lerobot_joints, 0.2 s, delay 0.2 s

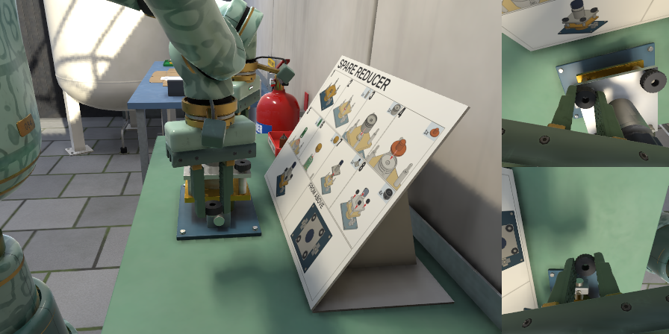R joints 102 28 -129 101 -107 64 -50, 435 -155 958, 1 0 -100, -97 -24 -1, 25. L joints 79 16 -91 79 107 -98 67, 491 54 976, 0 0 -100, -45 -89 0, 25. Torso joints 429. Base. Camera 421 -661 1225, 12 92 -38, 99 -13 2
{"right_j1.pos": 101.8, "right_j2.pos": 27.8, "right_j3.pos": -128.6, "right_j4.pos": 101.3, "right_j5.pos": -106.7, "right_j6.pos": 63.9, "right_j7.pos": -50.5, "right_grip.pos": 23, "left_j1.pos": 78.7, "left_j2.pos": 15.7, "left_j3.pos": -91.3, "left_j4.pos": 78.7, "left_j5.pos": 106.9, "left_j6.pos": -98.2, "left_j7.pos": 67.1, "left_grip.pos": 23, "t1.pos": 428.5, "forward.pos": 0.0, "left.pos": 0.0, "turn_left.pos": 0.0}

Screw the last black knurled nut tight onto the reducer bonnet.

{"right_j1.pos": 106.3, "right_j2.pos": 32.2, "right_j3.pos": -129.0, "right_j4.pos": 106.0, "right_j5.pos": -105.3, "right_j6.pos": 66.2, "right_j7.pos": -100.0, "right_grip.pos": 0, "left_j1.pos": 75.4, "left_j2.pos": 15.8, "left_j3.pos": -86.8, "left_j4.pos": 79.0, "left_j5.pos": 104.7, "left_j6.pos": -102.2, "left_j7.pos": 12.3, "left_grip.pos": 0, "t1.pos": 428.5, "forward.pos": -0.1, "left.pos": 0.0, "turn_left.pos": 0.0}
